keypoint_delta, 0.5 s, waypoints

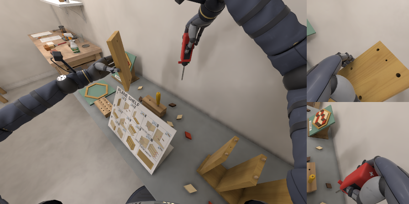R 147 188 482, 0 100 0, -7 0 100, 34, tips 25 29 122, 23 79 125, 4 78 125, -12 65 120, -27 73 109. L -141 230 444, 99 -10 -1, 0 0 -100, 96, tips 15 12 121, 20 -118 116, 3 -119 117, -13 -118 115, -28 -111 97. Base. Head 0 47. Camera 671, 0 73 68, 100 0 0

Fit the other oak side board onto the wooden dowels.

R501499499499500515501500485t501546472i498464489m501488497r500500500l500500500 L501499499500501500500500500t502475504i500514505m501504501r500505502l500500500 B500500602
